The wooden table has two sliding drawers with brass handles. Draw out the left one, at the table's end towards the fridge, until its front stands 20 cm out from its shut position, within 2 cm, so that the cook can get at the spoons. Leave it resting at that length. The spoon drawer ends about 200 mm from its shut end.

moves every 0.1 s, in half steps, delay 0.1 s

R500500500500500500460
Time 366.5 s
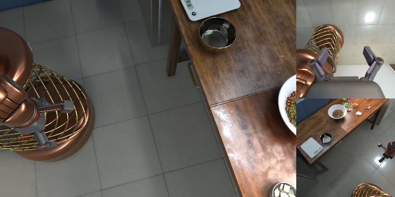C570 R429648286500600500524500403096e390554317

R512508507505504498460
R531518518512510495460
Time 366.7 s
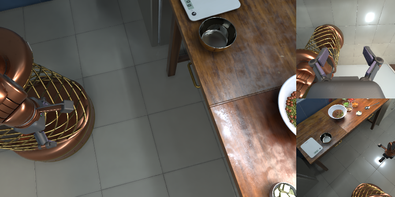C570 R430648286500600500524500403093e389554317

R552532530520518493460
R567542540526522490460
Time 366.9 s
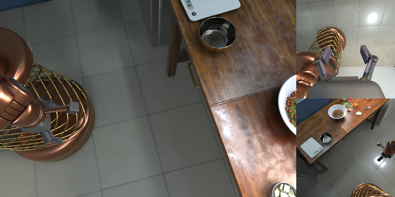C570 R434651289502600506519505402078e391555315

R576548545530526487467
R576550548530526487500
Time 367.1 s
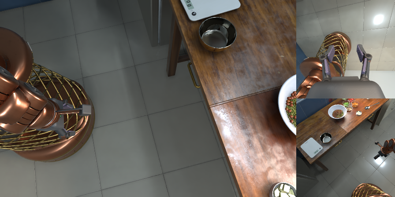C570 R442655293507599515511514402060e395558311

R576550548530526487500
R577546546528528486500
